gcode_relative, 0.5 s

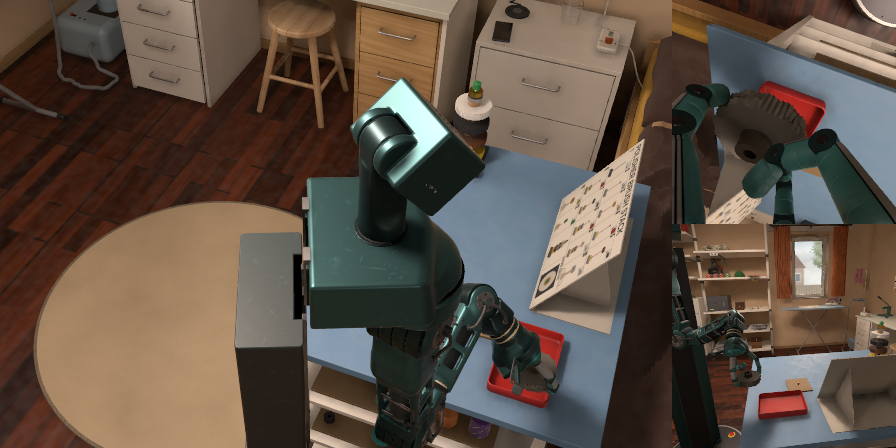R 362 214 161, 27 11 -96, -76 63 -14, 81, tips 0 -64 154, -19 -11 99, -53 30 155. Base. Camera -66 -735 1545, 4 71 -70, 100 -4 1

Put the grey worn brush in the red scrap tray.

G91 G1 X26.6 Y93.8 Z-46.5 A0.2 B-0.2 C-6.5 S66.1
